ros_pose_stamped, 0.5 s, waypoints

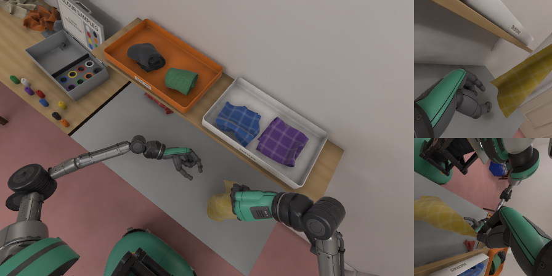R 496 -61 409, 50 42 -76, -83 49 -27, 0, tips 15 40 125, 17 50 125, 6 45 63, -10 43 56, -22 42 51. L 512 85 193, -24 -88 -40, -96 26 1, 16, tips 15 -25 124, 15 -69 125, 6 -43 74, -10 -40 66, -22 -39 60. Base. Camera 322 3 978, 38 15 -91, 58 -81 11
right_pose: {position: {x: 0.4955, y: -0.0610, z: 0.4091}, orientation: {x: -0.502, y: 0.791, z: 0.049, w: 0.345}}
right_gripper: {position: 0.0000}
right_thumb: {thumb_x: 0.0152, thumb_y: 0.0403, thumb_z: 0.1249}
right_index: {index_x: 0.0168, index_y: 0.0503, index_z: 0.1253}
right_middle: {middle_x: 0.0062, middle_y: 0.0447, middle_z: 0.0631}
right_ring: {ring_x: -0.0101, ring_y: 0.0425, ring_z: 0.0560}
right_little: {little_x: -0.0219, little_y: 0.0419, little_z: 0.0510}
left_pose: {position: {x: 0.5118, y: 0.0849, z: 0.1930}, orientation: {x: 0.510, y: -0.665, z: 0.329, w: 0.435}}
left_gripper: {position: 0.0159}
left_thumb: {thumb_x: 0.0154, thumb_y: -0.0253, thumb_z: 0.1242}
left_index: {index_x: 0.0155, index_y: -0.0689, index_z: 0.1254}
left_middle: {middle_x: 0.0064, middle_y: -0.0434, middle_z: 0.0740}
left_ring: {ring_x: -0.0098, ring_y: -0.0399, ring_z: 0.0661}
left_little: {little_x: -0.0216, little_y: -0.0393, little_z: 0.0598}
base: {forward: 0.0000, left: 0.0000, turn_left: 0.000}

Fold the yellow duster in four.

right_pose: {position: {x: 0.4804, y: -0.0614, z: 0.4082}, orientation: {x: -0.541, y: 0.767, z: 0.063, w: 0.340}}
right_thumb: {thumb_x: 0.0190, thumb_y: 0.0716, thumb_z: 0.1103}
right_index: {index_x: 0.0230, index_y: 0.0210, index_z: 0.1098}
right_middle: {middle_x: 0.0062, middle_y: 0.0444, middle_z: 0.0631}
right_ring: {ring_x: -0.0106, ring_y: 0.0420, ring_z: 0.0566}
right_little: {little_x: -0.0215, little_y: 0.0419, little_z: 0.0510}
left_pose: {position: {x: 0.5146, y: 0.0753, z: 0.1914}, orientation: {x: 0.478, y: -0.679, z: 0.317, w: 0.458}}
left_gripper: {position: 0.0157}
left_thumb: {thumb_x: 0.0154, thumb_y: -0.0248, thumb_z: 0.1248}
left_index: {index_x: 0.0154, index_y: -0.0687, index_z: 0.1252}
left_middle: {middle_x: 0.0063, middle_y: -0.0436, middle_z: 0.0739}
left_ring: {ring_x: -0.0098, ring_y: -0.0398, ring_z: 0.0661}
left_little: {little_x: -0.0214, little_y: -0.0393, little_z: 0.0599}
